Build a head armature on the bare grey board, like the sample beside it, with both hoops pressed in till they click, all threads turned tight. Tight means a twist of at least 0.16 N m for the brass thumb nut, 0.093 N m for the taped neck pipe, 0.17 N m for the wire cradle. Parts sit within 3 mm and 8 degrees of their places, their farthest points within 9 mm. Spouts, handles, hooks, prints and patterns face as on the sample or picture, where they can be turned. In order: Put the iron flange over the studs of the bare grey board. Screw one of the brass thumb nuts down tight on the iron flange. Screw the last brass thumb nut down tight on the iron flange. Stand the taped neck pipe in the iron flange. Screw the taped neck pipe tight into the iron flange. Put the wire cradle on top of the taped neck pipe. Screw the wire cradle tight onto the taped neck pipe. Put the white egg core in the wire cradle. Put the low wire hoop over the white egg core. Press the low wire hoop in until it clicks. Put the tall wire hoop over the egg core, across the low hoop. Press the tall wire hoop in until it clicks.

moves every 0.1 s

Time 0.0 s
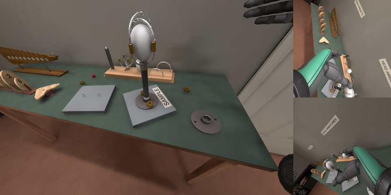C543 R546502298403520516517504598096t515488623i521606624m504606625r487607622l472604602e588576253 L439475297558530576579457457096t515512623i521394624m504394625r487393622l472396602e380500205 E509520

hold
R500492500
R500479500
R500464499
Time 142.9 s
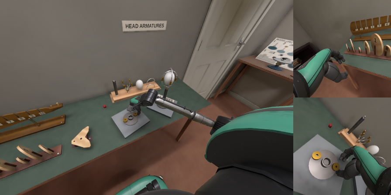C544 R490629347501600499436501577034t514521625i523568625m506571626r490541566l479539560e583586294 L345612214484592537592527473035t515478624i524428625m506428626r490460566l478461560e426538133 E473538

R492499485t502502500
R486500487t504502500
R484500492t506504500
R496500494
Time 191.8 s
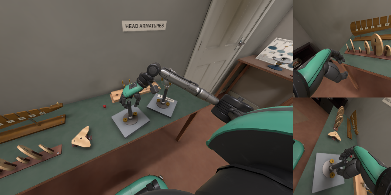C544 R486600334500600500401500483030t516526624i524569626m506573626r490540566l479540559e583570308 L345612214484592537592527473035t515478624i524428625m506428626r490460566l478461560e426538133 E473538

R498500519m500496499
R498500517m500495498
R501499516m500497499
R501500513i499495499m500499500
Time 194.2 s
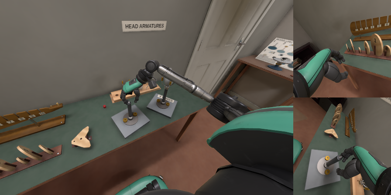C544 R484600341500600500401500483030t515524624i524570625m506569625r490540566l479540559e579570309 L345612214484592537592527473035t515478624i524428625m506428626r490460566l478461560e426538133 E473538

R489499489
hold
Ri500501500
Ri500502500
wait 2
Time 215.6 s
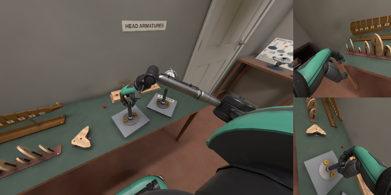C544 R482601336501600500405501532013t515530624i524559625m506557625r490542557l478542551e585569307 L345612214484592537592527473035t515478624i524428625m506428626r490460566l478461560e426538133 E473538

R500499500500525500500
R500499500500522500500
Ri499494498r500501499
hold
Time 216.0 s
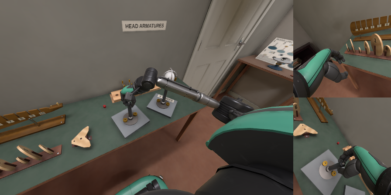C544 R482601336501600500416501554013t514530624i524558625m506557625r490542556l478542551e584571307 L345612214484592537592527473035t515478624i524428625m506428626r490460566l478461560e426538133 E473538

hold
Ri499495498
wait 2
R501499500500514500500
R501499500500525500500
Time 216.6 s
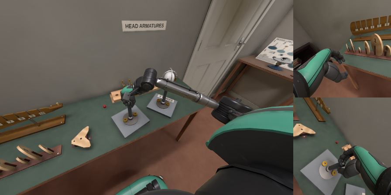C544 R483601336501600499422501563013t514530624i524558625m506558625r490543556l478542551e583571306 L345612214484592537592527473035t515478624i524428625m506428626r490460566l478461560e426538133 E473538

R500499500501522500500
hold
hold
Rt505515496i498495498m499492496
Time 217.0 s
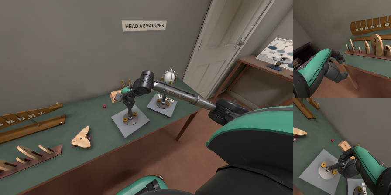C544 R482601336501600500432501573013t513530624i524558625m506558625r490543556l478542551e581573307 L345612214484592537592527473035t515478624i524428625m506428626r490460566l478461560e426538133 E473538

Rt505517495i498494498m499491495
Rt505519494i498493497m499490495
Ri499492497
hold
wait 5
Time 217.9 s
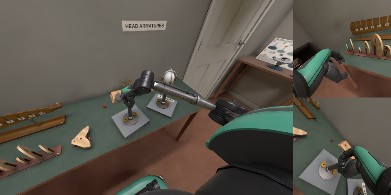C544 R482601336501600500431501573012t513530624i524558625m506557625r490543556l478542551e581573307 L345612214484592537592527473035t515478624i524428625m506428626r490460566l478461560e426538133 E473538

R500498500500514500500
R500498501500526500500
R500498500500522500500e485505503
Rt507519494
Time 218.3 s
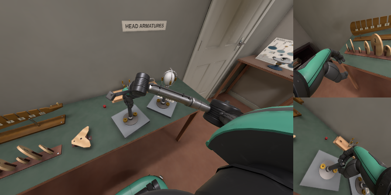C544 R483601336501600500451501587012t512531624i524557625m506557625r490543556l478542551e577576307 L345612214484592537592527473035t515478624i524428625m506428626r490460566l478461560e426538133 E473538

R500498500500502500500
hold
hold
hold
hold
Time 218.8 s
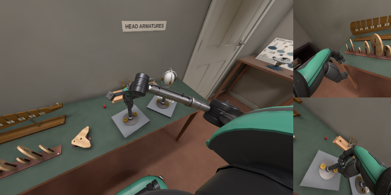C544 R483601337501600500452501587012t513531624i524557625m506557625r490543556l478542551e577575307 L345612214484592537592527473035t515478624i524428625m506428626r490460566l478461560e426538133 E473538

R500499500500513500500
R500499500500523500500
R500498500500520500500
Rt509519494m500490495
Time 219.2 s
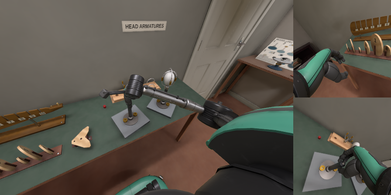C544 R483601337501600500472501596011t512531624i525558625m506556624r490543556l478542551e572578308 L345613214484592537592527473035t515478624i524428625m506428626r490460566l478461560e426538133 E473538

hold
hold
R499499500
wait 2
R499499500500501500500t507515496i498494498m499494497
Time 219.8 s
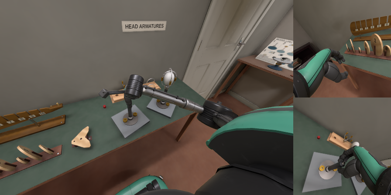C544 R483601337501600500472500596011t513530624i525558625m506556624r490543556l478542551e571578308 L345612214484592537592527473035t515478624i524428625m506428626r490460566l478461560e425538133 E473538

R499497500t503505499i499498499m500498499
R499487499t500499500i500501500m500501500
R499476500t500499500i500501500m500502500
R500466501500499499500t500499500i500502500m500502500
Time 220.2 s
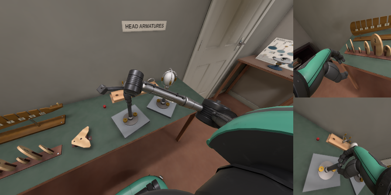C544 R483595337501600500473500596015t513528624i524559625m506558624r490543556l478542551e570577309 L345612214484592537592527473035t515478624i524428625m506428626r490460566l478461560e426538133 E473538

R502465506502497498500t500499500i500503500m500502500
R506475518505492497500t501495500i500508500m500509500r500499502l500499502
R509488530508486496500t501490500i500513501m500515501r500498506l500499503
R507499539510484494500t502485500i500517501m500519501r500499505l501497504
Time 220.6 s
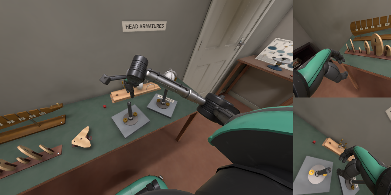C544 R485586344505600506463496593027t514524624i524567625m506566625r490542558l478541553e571572312 L345613214484592537592527473035t515478624i524428625m506428626r490460566l478461560e426538133 E473538

R501503541510484493500t501483500i500518500m500519501r500499503l501499505
R495507542510484491500t501482500i499518500m500519500r500498503l500500503e501490506
R490509543509484490500t500482500i499518500m500518500r500498503l500500503e495491507
R487512544508484489500t500482500i500518500m500518500r500499503
